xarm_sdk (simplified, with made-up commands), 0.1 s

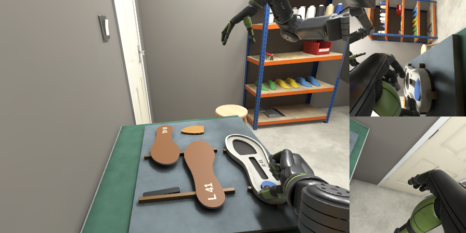R 423 -303 294, 0 0 -100, 100 0 0, 96, tips 15 -12 123, 21 106 124, 4 106 125, -13 107 122, -28 104 102. L 333 250 42, 53 -53 -66, 53 82 -23, 26, tips 16 -18 106, 16 -76 108, 6 -43 70, -10 -41 60, -22 -39 55. Base. Camera 416 656 394, 29 -86 -42, -96 -28 -8
right.set_servo_cartesian([422.8, -303.4, 293.8, -179.9, 0.0, 89.9])
right.set_gripper_position(850)
right.move_thumb(15.0, -12.0, 123.1)
right.move_index(21.1, 105.6, 124.2)
right.move_middle(4.0, 106.3, 125.3)
right.move_ring(-12.5, 106.7, 121.6)
right.move_little(-28.1, 104.3, 102.2)
left.set_servo_cartesian([332.7, 250.1, 41.9, -160.9, 45.6, 160.8])
left.set_gripper_position(229)
left.move_thumb(16.4, -18.3, 106.4)
left.move_index(16.4, -75.7, 107.9)
left.move_middle(6.5, -42.7, 70.0)
left.move_ring(-10.4, -41.3, 60.3)
left.move_little(-21.7, -39.1, 54.9)
base.move(0.0, 0.0, 0.0)

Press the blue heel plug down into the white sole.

right.set_servo_cartesian([423.0, -303.5, 293.7, -179.9, -0.1, 90.0])
left.set_servo_cartesian([328.2, 244.1, 40.0, -165.2, 35.3, 155.4])
left.set_gripper_position(231)
left.move_thumb(16.5, -18.4, 106.3)
left.move_index(16.6, -76.0, 107.9)
left.move_middle(6.5, -43.3, 74.0)
left.move_ring(-10.4, -40.7, 63.5)
left.move_little(-21.3, -39.7, 56.9)
